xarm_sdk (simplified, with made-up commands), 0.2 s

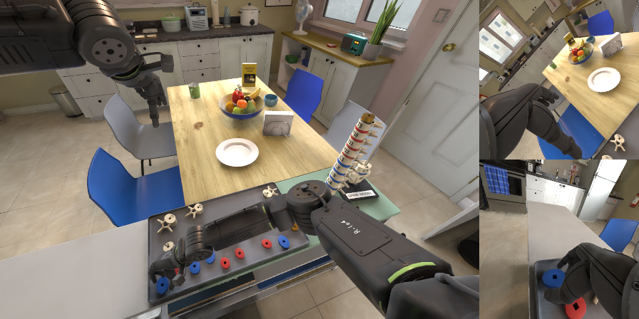R 310 190 21, -40 19 -90, 44 90 0, 28, tips 13 12 105, 13 67 105, 5 37 62, -8 34 56, -18 33 50. L 555 121 435, 0 0 -100, -100 0 0, 81, tips 13 10 103, 18 -89 104, 3 -90 105, -11 -90 102, -24 -88 86. Base. Head -8 44. Camera 135 -10 663, 71 -10 -70, -14 -99 0
right.set_servo_cartesian([309.8, 190.0, 21.2, -179.9, -26.2, 153.8])
right.set_gripper_position(291)
right.move_thumb(12.6, 11.5, 104.6)
right.move_index(12.6, 66.8, 105.3)
right.move_middle(5.1, 36.6, 62.4)
right.move_ring(-8.2, 33.7, 55.6)
right.move_little(-17.9, 32.6, 49.9)
left.set_servo_cartesian([555.3, 121.2, 434.5, 179.9, 0.0, -90.0])
left.set_gripper_position(850)
left.move_thumb(12.6, 10.4, 103.3)
left.move_index(17.7, -89.1, 104.2)
left.move_middle(3.4, -89.6, 105.2)
left.move_ring(-10.5, -90.1, 102.1)
left.move_little(-23.7, -87.9, 85.7)
base.move(0.0, 0.0, 0.0)
head.move(-8.0, 44.0)

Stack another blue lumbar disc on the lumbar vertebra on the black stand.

right.set_servo_cartesian([310.0, 190.0, 15.9, -180.0, -26.2, 153.8])
right.set_gripper_position(220)
right.move_thumb(12.6, 16.6, 104.5)
right.move_index(12.6, 61.7, 105.3)
right.move_middle(5.1, 36.6, 62.5)
right.move_little(-17.8, 32.6, 50.0)
left.set_servo_cartesian([555.6, 121.4, 434.3, 179.9, 0.0, -90.0])
base.move(0.0, -0.1, 0.0)
head.move(-8.1, 43.9)
